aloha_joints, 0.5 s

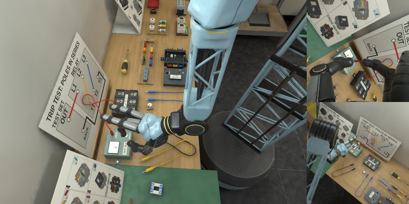R joints 28 76 8 105 24 -56 23, 723 -343 188, 57 -56 -60, -1 -73 68, 23, tips 0 -24 158, 30 123 159, 0 22 160, -30 125 157. Torso joints 929. Camera 845 -87 872, -38 -37 -85, -70 71 1
[0.487, 1.323, 0.141, 1.826, 0.413, -0.985, 0.402, 0.15, 0.000, -0.024, 0.158, 0.030, 0.123, 0.159, 0.000, 0.022, 0.160, -0.030, 0.125, 0.157, 0.929]

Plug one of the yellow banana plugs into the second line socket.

[0.352, 1.277, -0.067, 1.899, 0.130, -0.872, 0.087, 0.15, 0.000, -0.024, 0.158, 0.030, 0.125, 0.156, 0.000, 0.022, 0.160, -0.030, 0.124, 0.157, 0.929]
